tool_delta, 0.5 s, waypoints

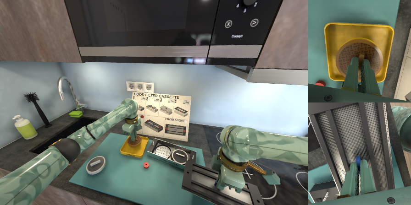R 236 424 198, 1 100 -1, -40 -1 -92, 5. L -119 456 447, 1 100 -1, 40 0 92, 7. Base. Camera 537, 0 45 89, 100 0 0

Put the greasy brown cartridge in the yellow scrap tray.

R500500499500500500495 L500500517500500500493 B500500500
